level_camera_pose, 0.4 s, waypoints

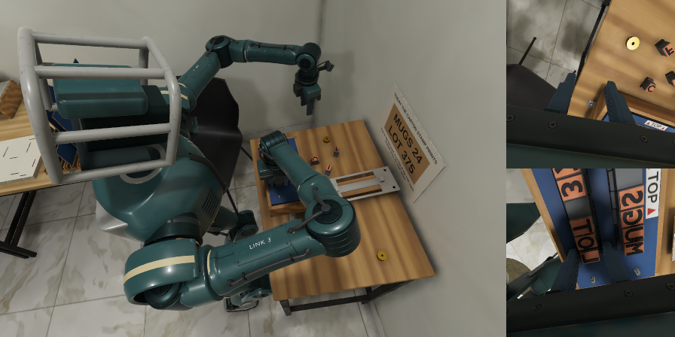R -23 773 432, 0 100 0, 99 0 12, 34. L 95 724 710, 0 100 0, 30 0 -96, 42. Base. Camera 856, -12 84 54, 99 14 0
R494693358500600500599500512034 L524681427500600500530500404042 B500500500

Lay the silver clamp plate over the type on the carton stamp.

R495687358500600500600500510034
